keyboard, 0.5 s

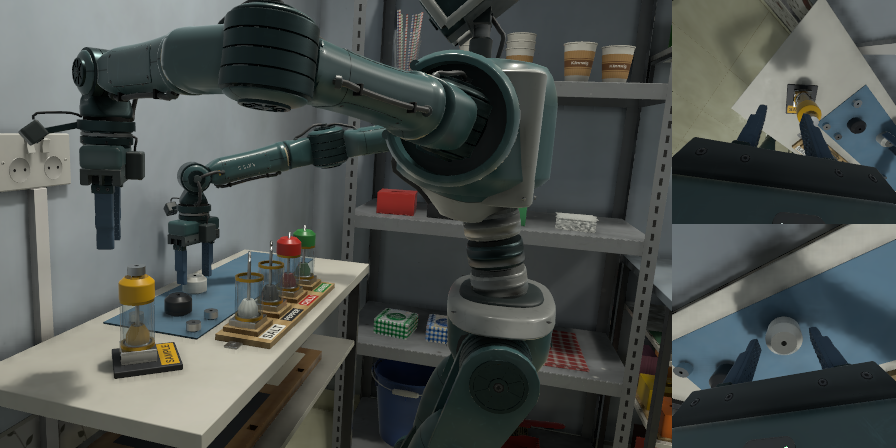R -288 326 1123, 1 100 -1, 44 0 90, 68. L -296 158 709, -1 100 0, -24 0 97, 47. Base. Camera 369, 1 18 98, 100 -5 0

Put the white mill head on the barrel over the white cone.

R> f14
